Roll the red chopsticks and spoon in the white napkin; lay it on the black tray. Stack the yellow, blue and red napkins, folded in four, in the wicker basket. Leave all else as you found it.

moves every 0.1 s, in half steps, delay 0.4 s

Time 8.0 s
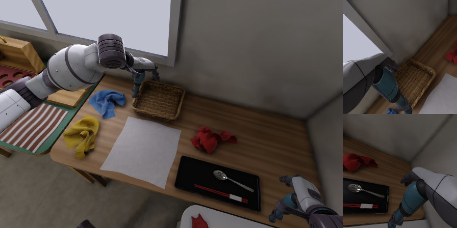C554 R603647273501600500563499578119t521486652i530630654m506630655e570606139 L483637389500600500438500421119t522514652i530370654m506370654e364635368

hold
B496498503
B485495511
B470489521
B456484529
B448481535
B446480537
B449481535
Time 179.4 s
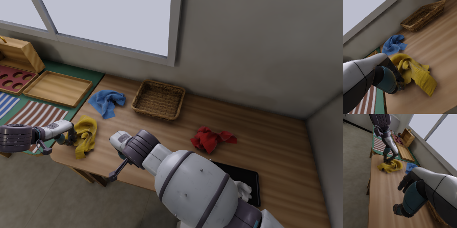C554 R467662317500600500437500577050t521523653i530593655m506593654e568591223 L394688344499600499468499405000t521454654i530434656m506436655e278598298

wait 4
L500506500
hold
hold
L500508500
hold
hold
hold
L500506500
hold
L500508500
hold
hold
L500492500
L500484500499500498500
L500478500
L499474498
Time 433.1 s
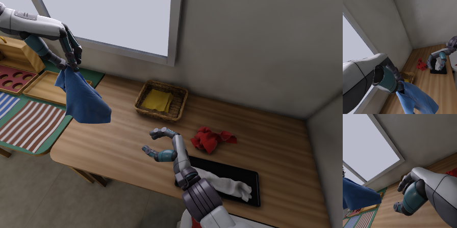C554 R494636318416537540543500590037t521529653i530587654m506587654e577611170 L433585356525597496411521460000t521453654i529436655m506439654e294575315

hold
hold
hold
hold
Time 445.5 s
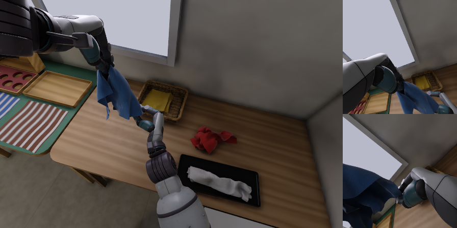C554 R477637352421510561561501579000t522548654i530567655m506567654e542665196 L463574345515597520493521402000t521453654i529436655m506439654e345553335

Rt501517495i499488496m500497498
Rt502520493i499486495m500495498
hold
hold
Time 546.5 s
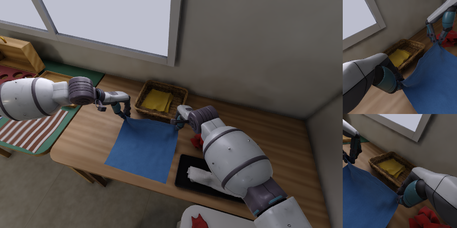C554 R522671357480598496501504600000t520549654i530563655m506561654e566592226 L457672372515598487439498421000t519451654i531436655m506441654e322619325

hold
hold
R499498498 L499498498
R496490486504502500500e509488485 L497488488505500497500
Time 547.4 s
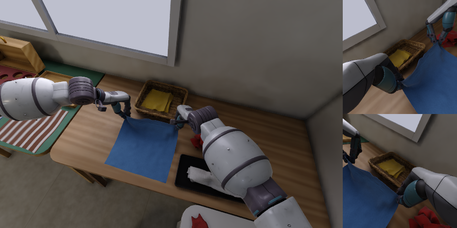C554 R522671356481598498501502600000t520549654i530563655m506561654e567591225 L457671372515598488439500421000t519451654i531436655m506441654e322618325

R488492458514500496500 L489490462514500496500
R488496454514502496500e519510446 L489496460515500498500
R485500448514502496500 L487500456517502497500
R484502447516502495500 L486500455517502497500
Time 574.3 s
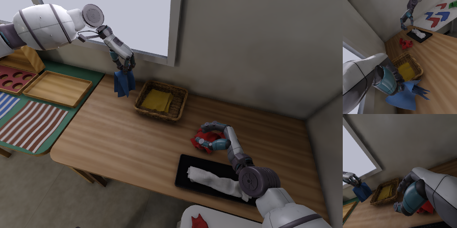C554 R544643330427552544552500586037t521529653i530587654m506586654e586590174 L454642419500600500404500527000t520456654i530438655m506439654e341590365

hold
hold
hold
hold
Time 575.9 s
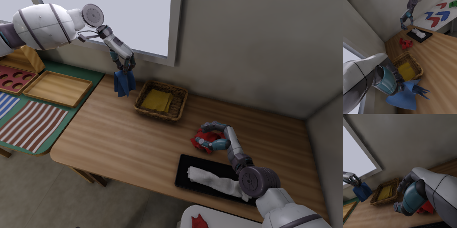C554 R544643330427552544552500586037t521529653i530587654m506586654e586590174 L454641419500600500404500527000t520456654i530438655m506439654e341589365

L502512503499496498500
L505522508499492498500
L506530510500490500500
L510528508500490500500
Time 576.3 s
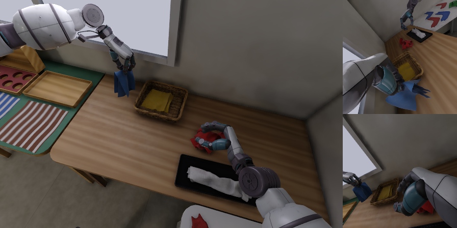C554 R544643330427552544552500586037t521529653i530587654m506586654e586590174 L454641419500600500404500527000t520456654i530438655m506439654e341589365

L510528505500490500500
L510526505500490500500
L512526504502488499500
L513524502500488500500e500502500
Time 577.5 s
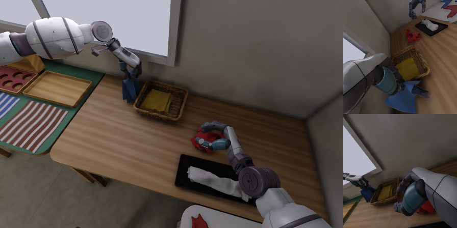C554 R543643330427552544552500586037t521529653i530587654m506586654e586590174 L462656420498600500401498512000t520456654i530438655m506439654e344593366

L531514485503504508500
L528514488501506509500e535490507
L525514487501506509500
L526512489503506508500
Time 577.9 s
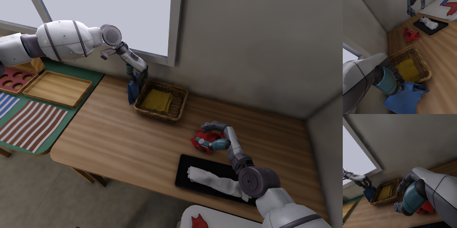C554 R544643330427552544552500586037t521529653i530587654m506586654e586590174 L469659417493600501401493514000t520456654i530438655m506439654e351594368

L523514488503506508500
L521512489501506509500
L521512489501504509500
L520512490503504508500
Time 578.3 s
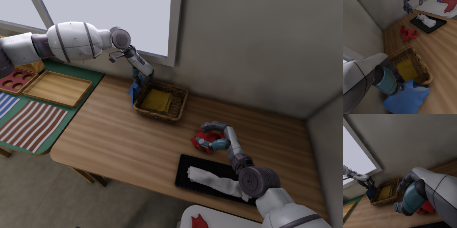C554 R544643330427552544552500586037t521529653i530587654m506586654e586590174 L475662414487599502402487517000t520456654i530438655m506439654e359593369

L512508493
hold
hold
hold
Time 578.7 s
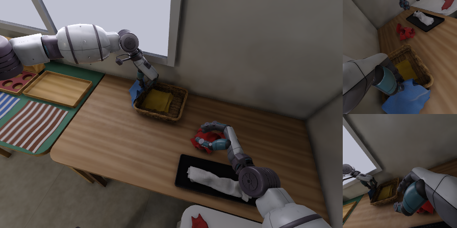C554 R544643330427552544552500586037t521529653i530587654m506586654e586590174 L479664412481598504404481521000t520456654i530438655m506439654e366593370

hold
hold
L506502499499502503500
L515502498500502504500
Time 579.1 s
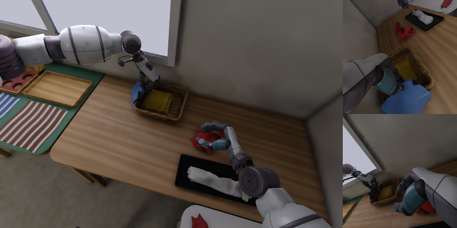C554 R543643330427552544552500586037t521529653i530587654m506586654e586590174 L480665411480598505404480521000t520456654i530438655m506439654e368593370

L520504497500502504500
L521504496502504503500
L521504496503504505500
L521504496501504506500
L524504497501504506500
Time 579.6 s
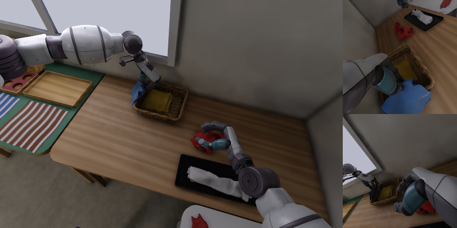C554 R543643330427552544552500586037t521529653i530587654m506586654e586590174 L482665411479598505405478522000t520456654i530438655m506439654e370593370

L524506497501504506500e535492499
L526506493501502506500
L525504494501502506500
L526506493503502505500
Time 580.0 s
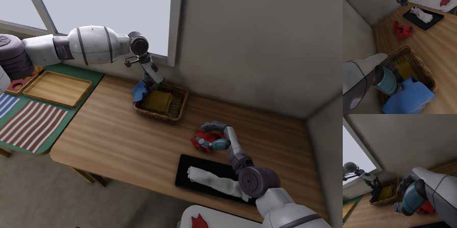C554 R543643330427552544552500586037t521529653i530587654m506586654e586590174 L486666411475597506406475525000t520456654i530438655m506439654e376593370

L524504497503502505500
L524506497501502506500
L523506495501502506500
L522506493503500505500
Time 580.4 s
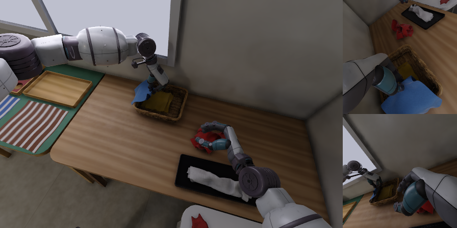C554 R544643330427551544552500586037t521529653i530587654m506586654e586590174 L491667410471595507408470526000t520456654i530438655m506439654e383592370

L518504496502500503500
L517502497502500503500
L517504497502502503500
hold
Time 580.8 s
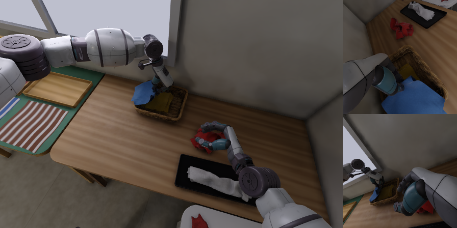C554 R544643330427552544552500586037t521529653i530587654m506586654e586590174 L496668409467594509410466527000t520456654i530438654m506440654e391592370

hold
L500500500
hold
hold
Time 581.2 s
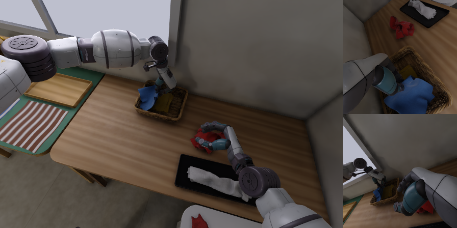C554 R544643330427552544552500586037t521529653i530587654m506586654e586590174 L499669408465593511411463527000t520456654i530438654m506440654e396592369

hold
L506502499499498503500
L511506495500496504500
L516508492500496504500e524494497
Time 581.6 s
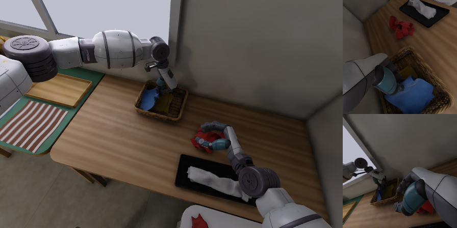C554 R543643330427552544552500586037t521529653i530587654m506586654e586590174 L500669408465593511411463527000t520456654i530438654m506440654e396592369

L515508493502496503500
L517508494502496503500
L517510494500496504500
L519512493501494506500
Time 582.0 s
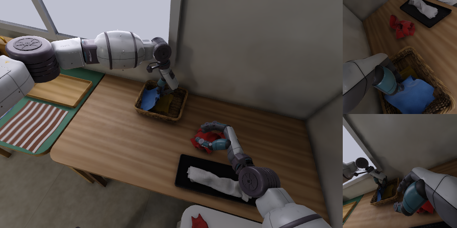C554 R544643330427552544552500586037t521529653i530587654m506586654e586590174 L501670407463592510411461526000t520456654i530438654m506440654e398592368

L519514493503494505500
L520514490502496503500
L516514492500496504500
L516512492
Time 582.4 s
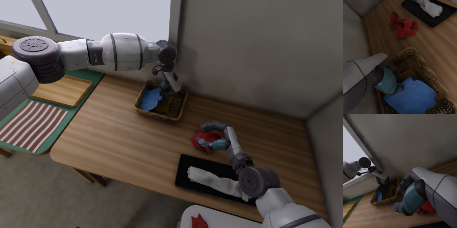C554 R543643330427552544552500586037t521529653i530587654m506586654e586590174 L505672406460591510412458523000t520456654i530438654m506440654e403592367

L515512493501498502500
L513514494501496502500
L515514493
L513512494501498502500
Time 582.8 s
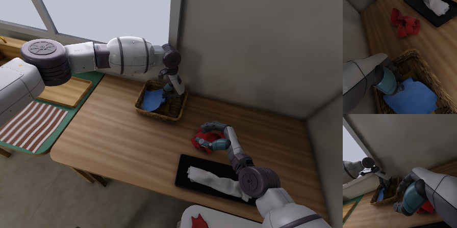C554 R544643330427552544552500586037t521529653i530587654m506586654e586590174 L509675404456589509413455519000t520456654i530438654m506440654e409593366

L510510494502498503500
L505508497
hold
hold
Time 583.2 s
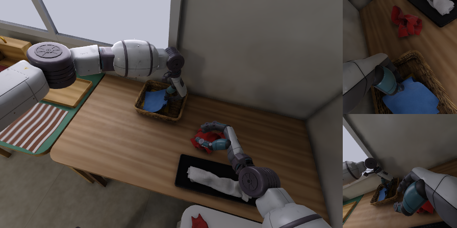C554 R544643330427552544552500586037t521529653i530587654m506586654e586590174 L512678403455589508413454517000t520456654i530438654m506440654e413595365

hold
L492486503499502494500e479488508
L486472504498504489500
L480464505497504488500
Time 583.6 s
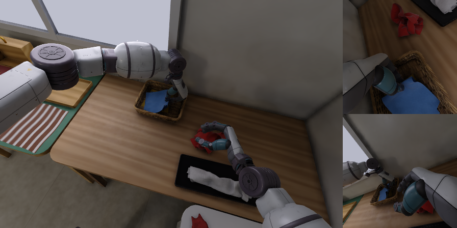C554 R544643330427551544552500586037t521529653i530587654m506586654e586590174 L512679402454588509413453516000t520456654i530438654m506440654e415595364

L477466505496502486500
L478466507496502486500
L478464507496504486500
L480464505496504486500
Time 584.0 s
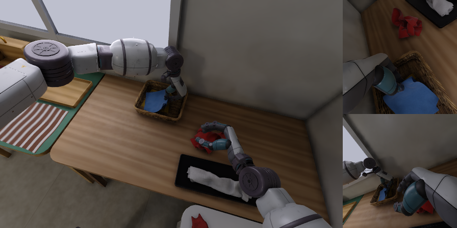C554 R544643330427551544552500586037t521529653i530587654m506586654e586590174 L511675403458590509412457518000t520456654i530438654m506440654e411593365

L478462507496504486500
L477462505499504487500e451488509
L477460505502502487500e449482508
L477456505504502488500
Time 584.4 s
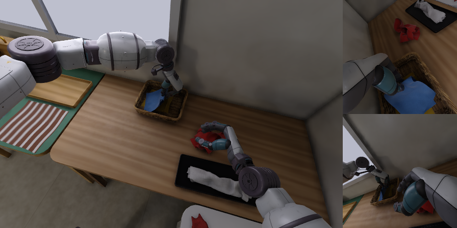C554 R544643330427551544552500586037t521529653i530587654m506586654e586590174 L507668404468594508408467521000t520456654i530438654m506440654e400592368

L476456503506504487500
L476452503506504487500
L474452504506502487500
L474450504507502484500e444484502
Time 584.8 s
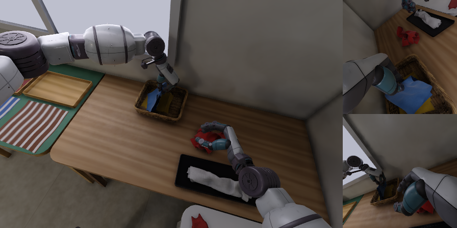C554 R544643330427551544552500586037t521529653i530587654m506586654e586590174 L502660405477597509406476523000t520456654i530438654m506440654e389590370

L473454502507504484500
L472454504508504486500
L467460504506502487500
L465464505508502486500
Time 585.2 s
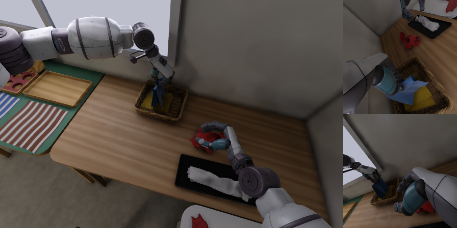C554 R544643330427551544552500586037t521529653i530587654m506586654e586590174 L498650406487598514404484524000t520456654i530438654m506440654e377587371

L464468506510502486500
L459470506514502489500e437490490
L455470507515502491500e436486488
L452474506515502491500
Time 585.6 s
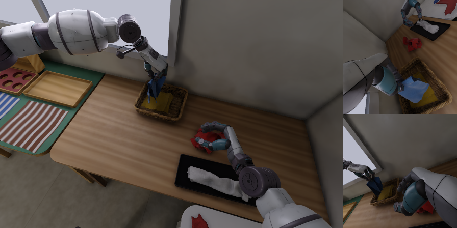C554 R544643330427551544552500586037t521529653i530587654m506586654e586590174 L492640407498598520404493526000t520456654i530438654m506440654e365585370

L450482507514502492500
L451488509512502493500
L454494510510500494500
L457500510
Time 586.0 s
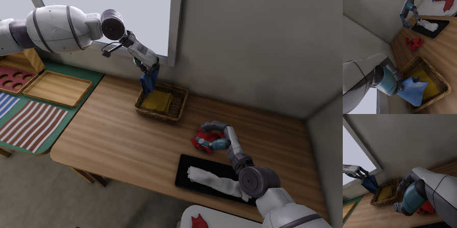C554 R544643330427551544552500586037t521529653i530587654m506586654e586590174 L483634409506595530404498527000t520456654i530438654m506440654e351583368

L460502511502500499500
L460504511e467496488
L460504511
L461504510
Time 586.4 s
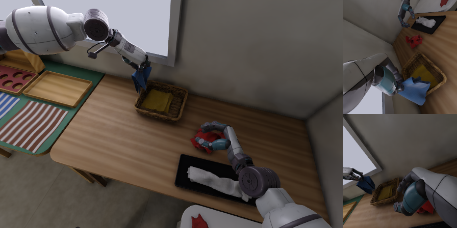C554 R543643330427551544552500586037t521529653i530587654m506586654e586590174 L474631411511592539404501527000t520456654i530438654m506440654e339584365

L463508509
L464512510
L464514510
L464516510
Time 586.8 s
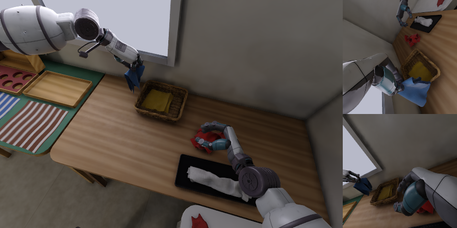C554 R544643330427551544552500586037t521529653i530587654m506586654e586590174 L465632413512591539404501527000t520456654i530438654m506440654e331584362

L468516508
L480510505
L494504501
hold
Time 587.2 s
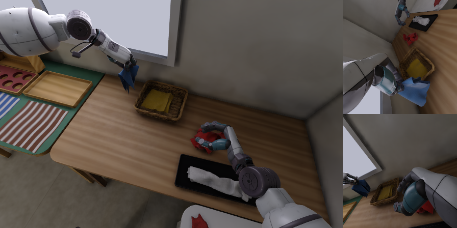C554 R544643330427551544552500586037t521529653i530587654m506586654e586590174 L457634415512591539404501527000t520456654i530438654m506440654e326586360

hold
L500500500
hold
hold
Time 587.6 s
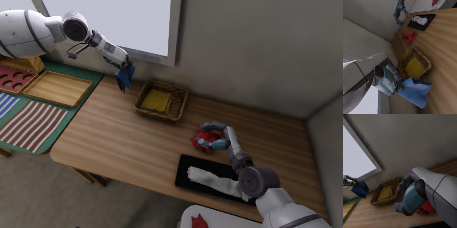C554 R543643330427552544552500586037t521529653i530587654m506586654e586590174 L454636416512591539404501527000t520456654i530438654m506440654e322587358

hold
hold
hold
hold
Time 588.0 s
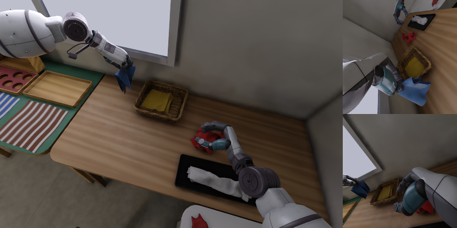C554 R544643330427552544552500586037t521529653i530587654m506586654e586590174 L454636416511591539404501527000t520456654i530438654m506440654e322587358

hold
hold
hold
hold
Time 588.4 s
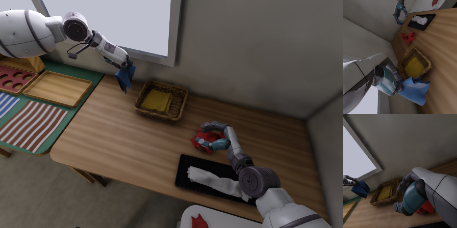C554 R544643330427552544552500586037t521529653i530587654m506586654e586590174 L454636416511591539404501527000t520456654i530438654m506440654e322587358

hold
hold
hold
hold
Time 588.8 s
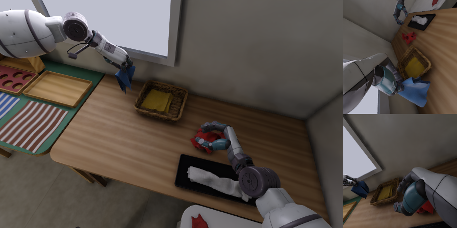C554 R544643330427552544552500586037t521529653i530587654m506586654e586590174 L454636416511591539404501527000t520456654i530438654m506440654e322587358

hold
hold
hold
hold
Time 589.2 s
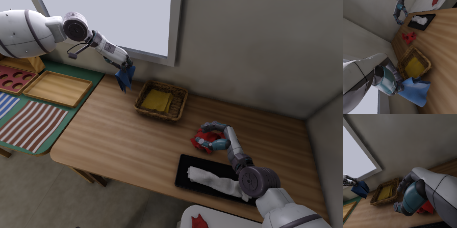C554 R544643330427552544552500586037t521529653i530587654m506586654e586590174 L454636416511591539404501527000t520456654i530438654m506440654e323587358

hold
hold
hold
L501510502
